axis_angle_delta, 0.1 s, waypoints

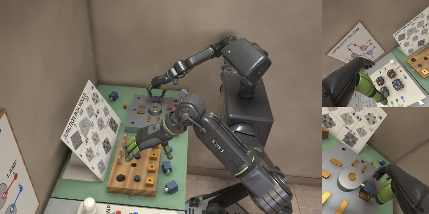R 408 -384 104, 11 -1 -99, 99 0 11, 46, tips 15 16 125, 23 77 125, 7 78 126, -10 40 66, -22 39 59. L 351 389 471, 0 0 -100, -100 0 0, 96, tips 15 12 123, 21 -106 124, 4 -106 125, -13 -107 122, -28 -104 102. Base. Camera 278 1019 1173, 6 -77 -63, -99 -10 3

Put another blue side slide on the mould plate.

right position: 0.4 -0.1 0.4; rotation: 0.05 0.07 -1.00 0.6; gripper: 4.7; thumb: 0.0 0.0 0.0; index: 0.0 0.0 0.0; middle: 0.0 0.1 0.0; ring: 0.0 0.0 0.0; little: 0.0 0.0 0.0
left position: 0.0 0.0 0.0
base: 0.0 0.0 0.0
